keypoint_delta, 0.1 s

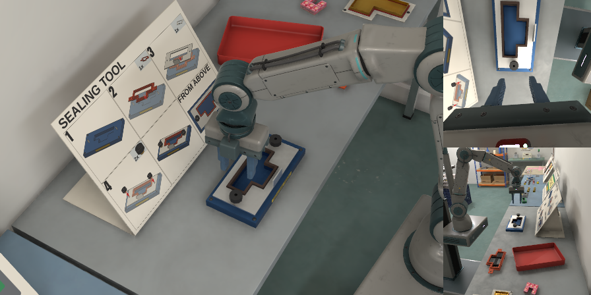R -2 1049 840, 1 100 0, 92 0 -40, 45. Base. Camera 1194, -2 76 65, 100 3 0

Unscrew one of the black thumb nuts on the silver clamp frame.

R498520493518500524481500475 B500500500
